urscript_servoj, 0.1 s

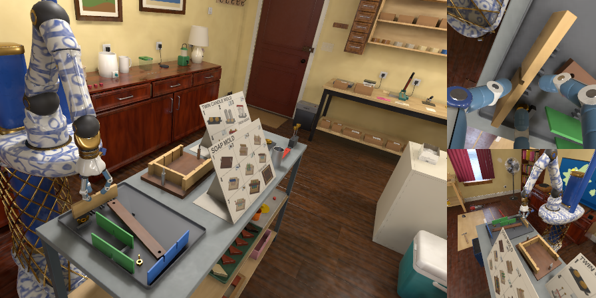R joints 3 22 -6 133 4 25 -9, 386 -51 914, 0 -1 -100, 100 -5 0, 39, tips 0 -21 147, 26 15 146, -26 15 147. Torso joints 583. Base. Camera 1097 -512 1549, -40 79 -47, 85 51 13
servoj([0.0523, 0.3826, -0.1050, 2.3197, 0.0688, 0.4426, -0.1638])
rq_move(186)
set_thumb([0.000, -0.021, 0.147])
set_index([0.026, 0.015, 0.146])
set_middle([-0.026, 0.015, 0.147])
set_torso([0.583])
set_base([0.000, 0.000, 0.0000])

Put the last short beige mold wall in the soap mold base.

servoj([0.0707, 0.3992, -0.0916, 2.3178, 0.0820, 0.4307, -0.1815])
set_index([0.026, 0.016, 0.146])
set_middle([-0.027, 0.016, 0.146])
